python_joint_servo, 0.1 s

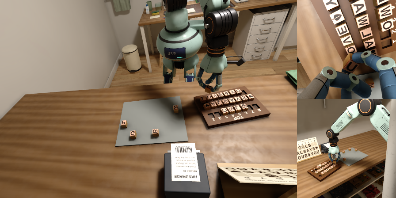R joints -27 38 90 -7 45 57, 486 243 911, 2 -2 -100, 90 -44 2, 29, tips 0 28 103, 18 9 146, -17 9 146. Torso joints 289. Camera 1024 230 1356, -64 -35 -68, -32 93 -17
arm.servo_j([-0.464, 0.664, 1.575, -0.113, 0.793, 0.997])
arm.gripper.move(0.029)
arm.move_thumb(0.000, 0.028, 0.103)
arm.move_index(0.018, 0.009, 0.146)
arm.move_middle(-0.017, 0.009, 0.146)
torso.move(0.289)

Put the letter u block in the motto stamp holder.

arm.servo_j([-0.572, 0.687, 1.545, -0.126, 0.806, 1.351])
arm.gripper.move(0.014)
arm.move_thumb(0.000, 0.028, 0.102)
arm.move_index(0.007, 0.009, 0.141)
arm.move_middle(-0.006, 0.008, 0.141)
